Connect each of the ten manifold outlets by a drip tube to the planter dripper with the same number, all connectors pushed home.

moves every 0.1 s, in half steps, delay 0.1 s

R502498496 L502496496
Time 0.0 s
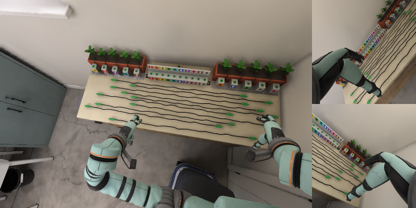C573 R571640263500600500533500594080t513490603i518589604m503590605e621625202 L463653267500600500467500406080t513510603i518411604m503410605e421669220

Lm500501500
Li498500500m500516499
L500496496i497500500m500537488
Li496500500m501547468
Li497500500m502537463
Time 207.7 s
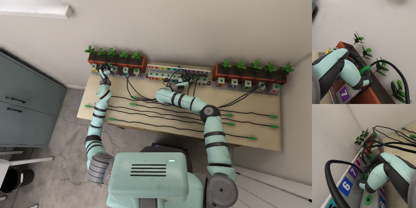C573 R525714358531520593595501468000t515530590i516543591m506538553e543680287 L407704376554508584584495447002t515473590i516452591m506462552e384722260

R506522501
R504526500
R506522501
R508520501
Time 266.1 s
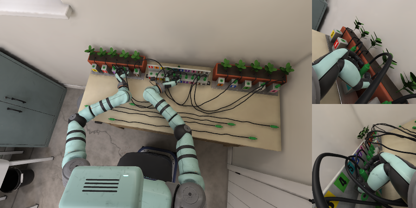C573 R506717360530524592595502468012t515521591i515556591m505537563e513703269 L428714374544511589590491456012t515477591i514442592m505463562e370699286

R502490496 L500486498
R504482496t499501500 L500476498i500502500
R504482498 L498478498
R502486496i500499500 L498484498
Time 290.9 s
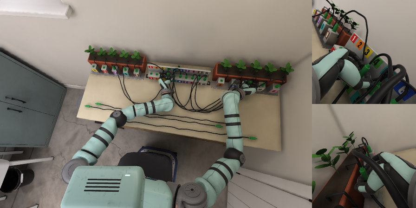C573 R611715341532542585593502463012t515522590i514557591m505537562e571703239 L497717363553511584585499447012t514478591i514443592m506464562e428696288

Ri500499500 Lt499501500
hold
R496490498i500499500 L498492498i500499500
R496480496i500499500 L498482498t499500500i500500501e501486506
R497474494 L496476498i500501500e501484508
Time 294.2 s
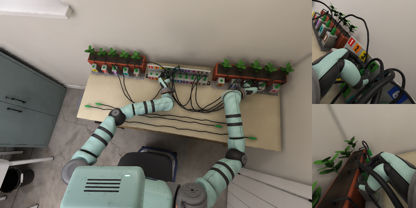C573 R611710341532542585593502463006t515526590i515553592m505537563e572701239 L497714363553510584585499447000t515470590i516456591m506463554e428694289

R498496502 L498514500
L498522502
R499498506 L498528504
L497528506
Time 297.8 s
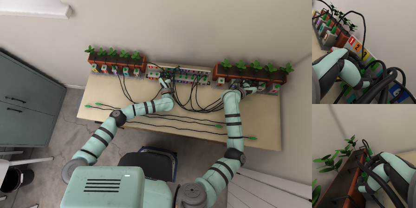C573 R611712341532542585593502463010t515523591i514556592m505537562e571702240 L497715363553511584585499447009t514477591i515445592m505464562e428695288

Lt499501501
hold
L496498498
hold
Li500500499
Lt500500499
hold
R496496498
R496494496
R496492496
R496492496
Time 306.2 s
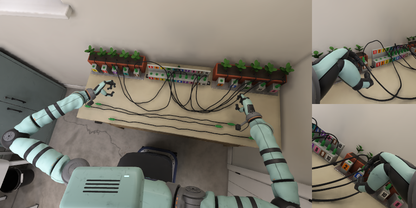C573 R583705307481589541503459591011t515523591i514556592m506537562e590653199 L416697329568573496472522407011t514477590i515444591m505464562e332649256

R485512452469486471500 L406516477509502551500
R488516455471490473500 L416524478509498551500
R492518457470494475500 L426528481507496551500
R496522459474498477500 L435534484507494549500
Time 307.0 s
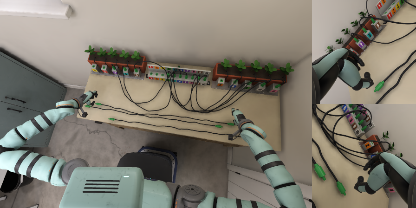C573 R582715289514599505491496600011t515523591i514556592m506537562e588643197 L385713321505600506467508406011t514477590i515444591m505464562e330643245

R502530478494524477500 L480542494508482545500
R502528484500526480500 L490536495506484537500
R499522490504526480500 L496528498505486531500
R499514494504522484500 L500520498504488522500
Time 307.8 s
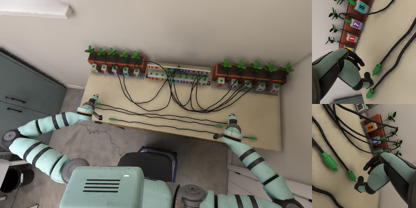C573 R583724285537593497518496598011t515523591i514556592m506537562e591653200 L381724321464593510482503402011t515477590i515444591m505464562e333652260

hold
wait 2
L500498500
R502498498 L502498500
hold
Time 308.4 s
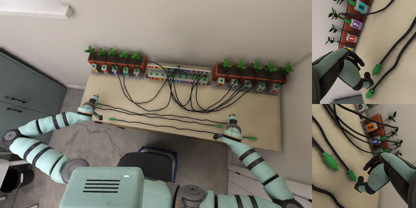C573 R583724284537593497518496598011t515523591i514556592m506537562e591654200 L381724321464593509482503402011t515477590i515444591m505464562e334652260

hold
hold
R498518498 L500516498502502500500
R498536498 L502536496502504498500
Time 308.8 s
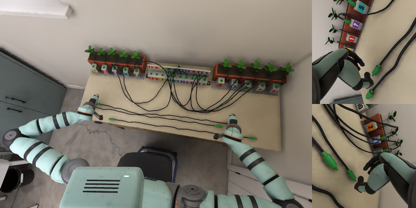C573 R583726284537593497518496598011t515523591i514556592m506537562e591655201 L381726321464593510482503402011t515477590i515444591m505464562e334653260

R500538498 L502538498500504498500
R500528498e501522510 L500528498500502500500e506512517
R498516498 L500516498
R498506498 L500506498
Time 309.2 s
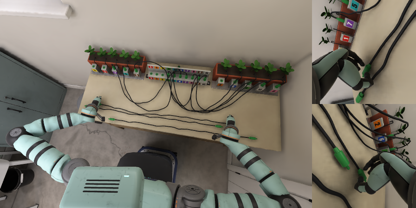C573 R583733285537593497518496598011t515523591i514556592m506537562e591660202 L381733321464593511480504402011t514477590i515444591m505464562e335656263

hold
L498498498
Rt500503500i500497500 Lt500497500i500502500
Rt500505500i500495500 Lt500495500i500505500
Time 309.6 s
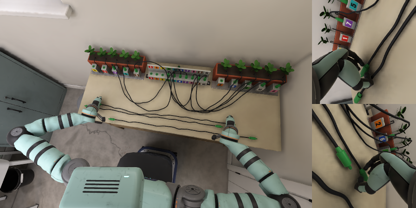C573 R583734284537593497518496598011t515523591i514556592m506537562e591660202 L381733321464593511480504402010t515477590i515444591m505464562e335656263

Ri501495500 L500498498
Ri501495500 Li501505500
Rt500502500i501495500 Li500505500
Rt500499499i500498499
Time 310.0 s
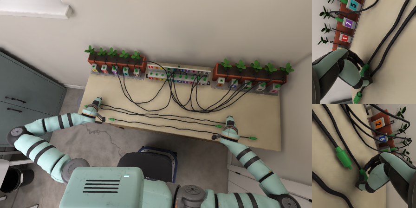C573 R583734284537593497518496598004t515527591i515550592m506537562e591660202 L381733321464593511480504402004t514473591i515449592m505464562e335656263

Rt501505497i501494496m500500498 Lt500500499i500503499
Rt501510494i502490493m500500497 Lt501493496i502508495m500500498
Rt501512493i502489493 Lt502487493i503513492m500500497
Rt501513494i502487494m500500497 Li503513492
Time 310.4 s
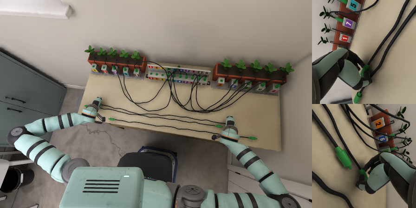C573 R583734284537593497518496598003t515527590i516549591m506537560e591660202 L381734321464593511480504402003t514473590i515451591m505464561e335656263

Ri502487493m500500497 Lt502487494m500500497
hold
Rt502513494m500500497 Lm500500497
hold
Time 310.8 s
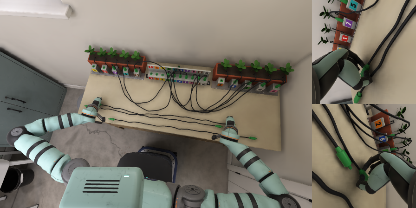C573 R583734284537593497518496598002t514528590i517548592m506537556e591660202 L381733321464593511480504402003t515473590i515451591m505464557e335656263

hold
Rm500500498 Lt501486493i503513493m500500497
R500494498 L498494498
R500478498 L498478498
R500458498t503512494m500501498 L500458498
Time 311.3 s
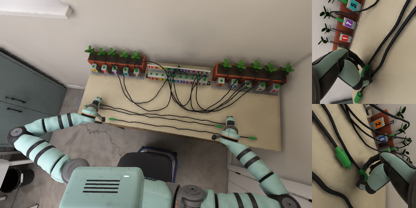C573 R583732284537593497518496598002t514528590i517548592m506537554e591659202 L381732321464593511480504402003t515473591i515451592m505464554e334655262

R500438498 L500440498i503514492m500499499
R500426498 L498428498
R498432498 L498432498
R500448498 L500448498
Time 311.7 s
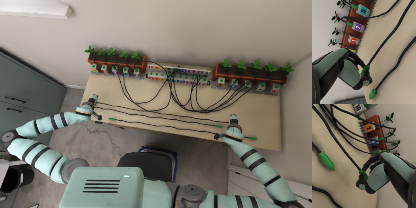C573 R583718284537593497518496598003t515528590i517548592m506538552e590648199 L381718321464593511480504402003t515473591i515451592m505463553e333649257

R500472498 L500472500
R500488500
hold
R500498498
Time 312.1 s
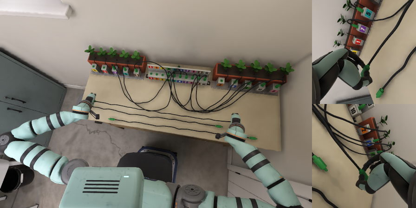C573 R583715285537593497518496598003t515528590i517548592m506538552e589646199 L381715321464593511480504402003t515473591i515451592m505463553e333647256

hold
hold
hold
hold
B505500500
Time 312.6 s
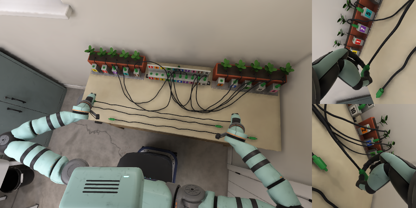C573 R583715284537593497518496598003t515528590i517548592m506538552e589646199 L381715321464593511480504402003t515473591i515451592m505463553e333647256

B517500500
B530500500
B535500500
B529500500
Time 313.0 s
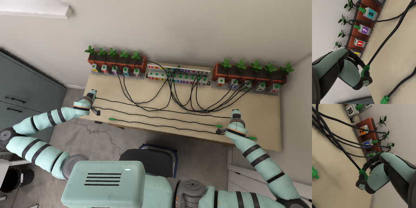C573 R585715295537593497518496598003t515528590i517548592m506538552e591647210 L383715331464593511480504402003t515473591i515451592m505463553e335648267

B515500500
hold
hold
Rt504512494i501487491
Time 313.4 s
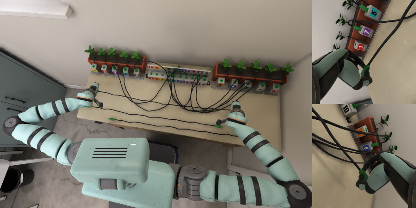C573 R586714298537593497518496598003t515528590i517548592m506538552e591645213 L384714335464593511480504402003t515473591i515451592m505463553e335647270

hold
hold
hold
Ri502488493
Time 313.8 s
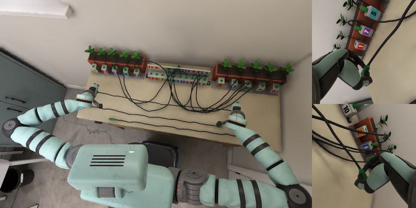C573 R586715300537593496518497598003t518527590i516548591m506538552e592647213 L384715336464593510480503402003t515473591i515451592m505463553e336648271

hold
hold
hold
hold
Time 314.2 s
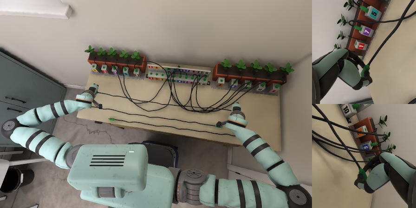C573 R586715298537593497518496598003t518527590i515548591m506538552e591646213 L384715335464593511480504402003t515473591i515451592m505463553e335647271

Rt499513494
hold
hold
hold
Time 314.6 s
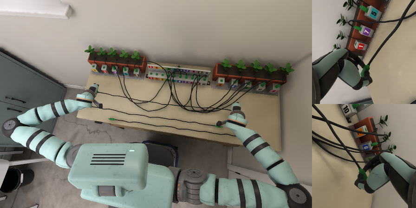C573 R586715299537593497518496598003t518528590i515548591m506538552e592646213 L384715335464593511480504402003t515473591i515451592m505463553e335647271

R500496498504496504500 L498496498500500496500
R498496498509492509500 L498496500499498492500
R498494498515486514500 L498496502499498486500
R496490498518482518500 L498496502500496482500
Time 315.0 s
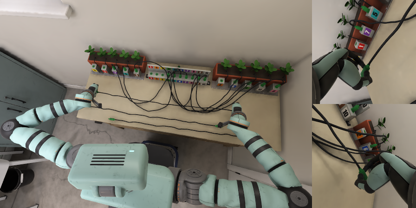C573 R586715299533594503514493599003t518528590i515548591m506538552e591644212 L384715336468594510481504402003t515473591i515451592m505463553e335647270

R490486497520480524500 L498494504500496478500
R484484500523478530500 L497494508499496474500
R475480506525476537500 L497492514499494472500
R467478507522476538500 L496490518501494470500
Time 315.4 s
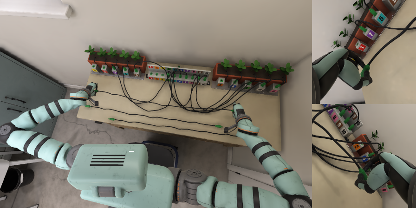C573 R581712300508597524500476597003t518528590i515548591m506538552e586634207 L384714338488599508486507401003t515473591i515451592m505463553e334645265

R465476509519480536500 L496488520501494472500
R461478508517482534500 L496488520500494476500
R454478514515484536500 L494490521502494476500
R446476521514486538500t499512494i503488492 L492488523503492474500
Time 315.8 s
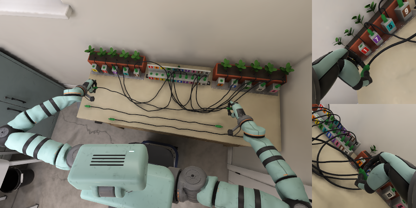C573 R572707304478591535495463593003t517528590i515548591m506538552e588640204 L384712343507599509492510401003t515473591i515451592m505463553e333644263

R435472526512486541500 L489486529501490472500
R422470533512488545500 L488484535503490468500
R416472536510492545500 L486484537503490468500
R416474540508494545500 L483482534503488470500
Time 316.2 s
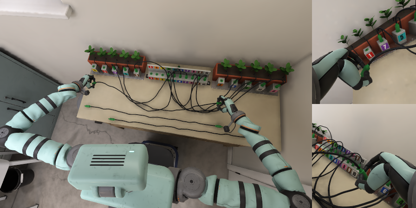C573 R555701311448575539501454589003t517528590i515548591m506538552e591643211 L382709350529595511502511401003t515473591i515451592m505463553e333645263

R416478540504498543500 L483482532505488470500
R416482540502502540500 L481482532505488470500
R414484540500504538500 L479482530505486472500
R413488544498508538500e496518582 L479482530505486472500
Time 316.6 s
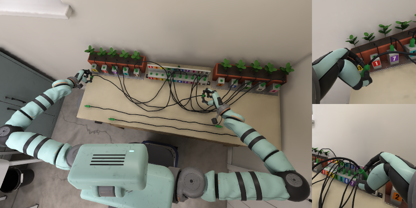C573 R535696320427555541515455588003t517528590i515548591m506538552e592648226 L379706358548586518514512402003t515473591i515451592m505463553e333645264

R409492547496516540500e484520601 L475482532505484470500
R405494551494522540500 L471482533507480469500
R405502551490528537500 L469486531507478469500
R409508549490536537500 L469488527507478469500
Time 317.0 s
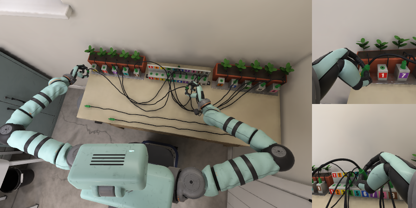C573 R514695332421535550540468586003t517528590i515548591m506538552e587652249 L374702366563572529531511406003t514473591i515451592m505463553e333647265

R419510546491542533500 L474488522507478471500
R430512541489544529500 L476490518509478473500
R442514534490546523500e418534598 L479494514509476475500e509492515
R451514529492548521500e409532589 L483498512508476477500e510490517
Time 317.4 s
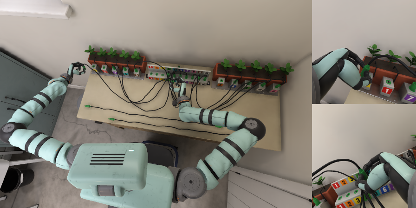C573 R499699343434524571570486570003t516528590i515548591m506538552e571661272 L368701371571555544549507413003t514473591i515451592m505463553e334647267

R459514524492550517500t499512494e402530579 L485498511508478479500
R466514523494552516500e399524568 L489502507508478481500
R472514519495554512500t500514493i503486492 L491504505508478483500
R476512516495554510500 L493506505508478483500
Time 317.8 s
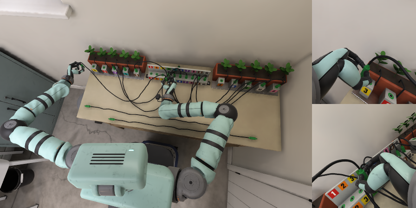C573 R491703349463523590592498538003t515528590i515548592m506538552e550666288 L365701374569541559563504423003t514473591i515451592m505463553e335647269

R483510514495554508500 L497506506508478485500
R487510513495552506500 L500508504507480487500
R489508509498548502500 L502508502507482487500
R493506505498542500500 L502506502505484488500
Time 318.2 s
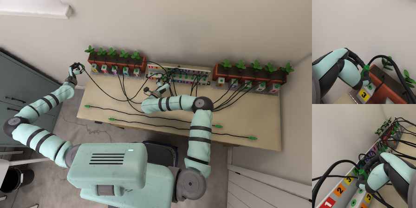C573 R489706352499525597600502501003t515528590i515548592m506538552e528665294 L364703376563530571575500434003t514473591i515451592m505463553e336649273

R498504504498532500500 L502504500503488492500
R498502502498520500500 L504500498502492496500
R500498498500510502500 L504498498502494498500
R502496498
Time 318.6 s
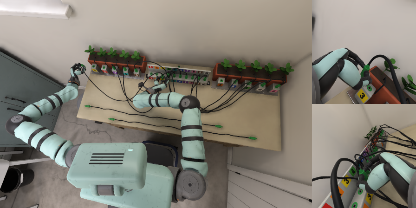C573 R488708353515526595599502484003t515528590i515548592m506538552e520665295 L364705377559526576579498439003t514473591i515451592m505463553e336650274

R502496498500500500500
hold
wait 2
R504496498 L502494496
L504494496
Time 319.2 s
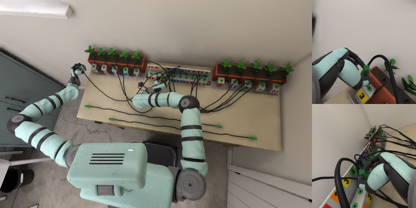C573 R488708353515526595599502484003t515528590i515548592m506538552e519665295 L364705377559526576580498439003t514473591i515451592m505463553e337650274

hold
hold
hold
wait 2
R500504516502508498500 L517500510496502504500
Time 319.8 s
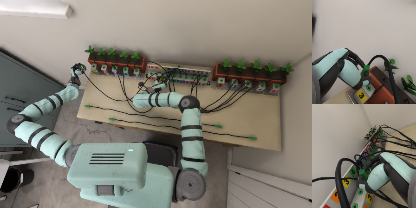C573 R489708353515526595599502484003t515528590i515548592m506538552e519665295 L364704377559526576580498439003t514473591i515451592m505463553e337650274

R496512536506518497500 L532506519493502507500
R496518542506520497500 L538514524491500509500
R496520536506518497500e449562487 L534516521491498509500
R498518524504512496500e459558484 L527514515
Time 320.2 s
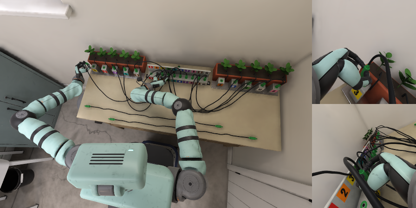C573 R488712362529522593595500470003t515528590i515548592m506538552e509676293 L371708382557534574579499439003t514473591i515451592m505463553e340651281

R501514510502508498500e471544485 L518510506498500504500
R502506502 L508504499
hold
hold
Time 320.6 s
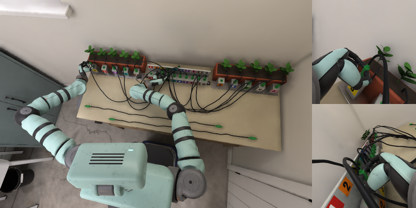C573 R488714364533521592594500466003t515528590i515548592m506538552e505681291 L373710383557536574579499439003t514473591i515451592m505463553e342652283

hold
hold
R502496496
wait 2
Lt503486493i503514491m500499499
hold
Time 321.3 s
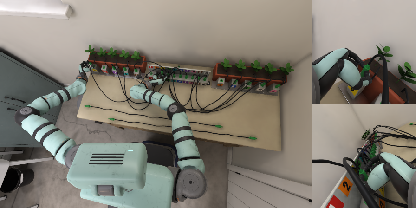C573 R488714364533521592594500467003t515528590i515548592m506538552e505681291 L373710383557536574579499439003t514473591i515451592m505463553e342652283

hold
hold
hold
hold
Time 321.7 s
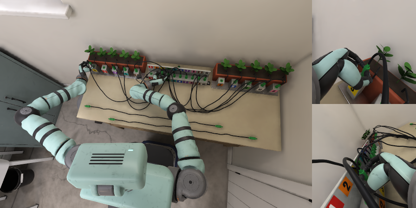C573 R488714364533521592594500467003t515528590i515548592m506538552e505681291 L373710383557536574579499439003t516473591i515452592m505462552e342652283

hold
hold
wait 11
R502500496 L502502498
R502506496 L502506500
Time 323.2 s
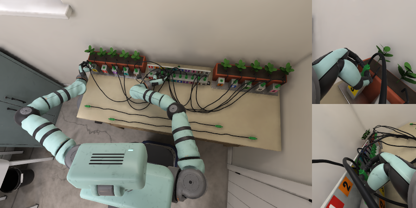C573 R488714364533521592594500467003t515528590i515548592m506538552e505681291 L373710383557536574579499439003t516473591i515452592m505462552e342652283

R502508496500502500500 L502508500
R502506496500504500500 L500508498498500500500
R502506496500504500500 L500506498
R502506498500506502500 L502504498
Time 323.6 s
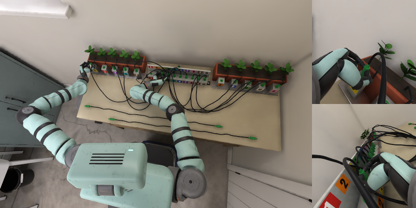C573 R488716364535521592594499465003t515528590i515548592m506538552e504683291 L373713384557536574579499439003t516473591i515452592m505462552e342653284

R502506498 L504504498498500500500
R502508498500504500500 L504506500
R502508498 L502508500
R500508498e495518491 L502508498
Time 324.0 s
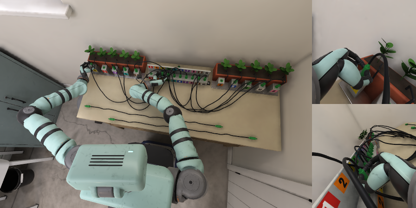C573 R488717364538520590592500462003t516528590i515548592m506538552e500685289 L373714384557537573579498439003t517473591i516452592m505462552e343654285

L502504498
hold
hold
hold
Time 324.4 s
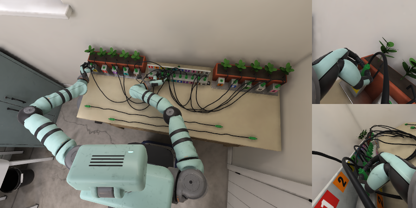C573 R488718364538521590592500462002t516528590i515548592m506538552e501687289 L373714384557537573579498439003t517473591i516452592m505462552e343654285

hold
R502500498t500513494i503487492m500499501 L502498498t499493497i501507496
R502496496t499506497i501495496m500499504 L502496498t499500500i500501500
Rt499498500i500504499m500500506 Lt500501500i500499500
Rt498495501i499507500m499499508 L502496498t500502500i500498500
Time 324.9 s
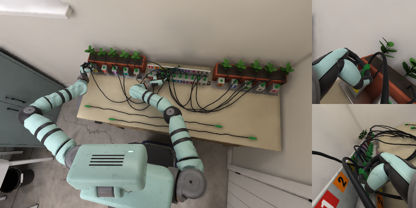C573 R488717364538521590592500462002t516528590i515548592m506537554e501686289 L373714384557537573579498439003t517473591i515451592m505462552e343654285

Rt498494501i499508500 Lt500502500i500497500
Rm500499504 Lt500503500i500497500
Rt499496500i500502500m500500502 Lt499505501i499494500m500501504
Lt498504500m500501505
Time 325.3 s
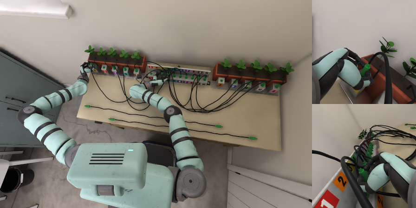C573 R488718364538521590592500462011t514523591i514557591m505536562e501686289 L373714384557537573579498439008t517476591i515448592m505462552e343654285

Ri500499500 Lt498501499i499497499
Rt499499500 Lt499498499m500500505
Lm500500505
Rt499500500
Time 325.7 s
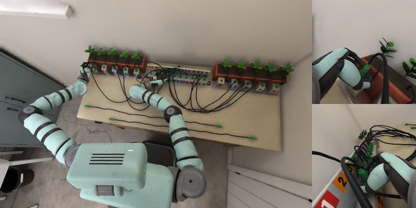C573 R488718364538521590592500462012t514521590i514556592m505536562e501686289 L373714384557537573579498439011t515478590i514444592m505463559e343654285

Rt500501500 Lm500500503
R503496494
hold
Rt500500501
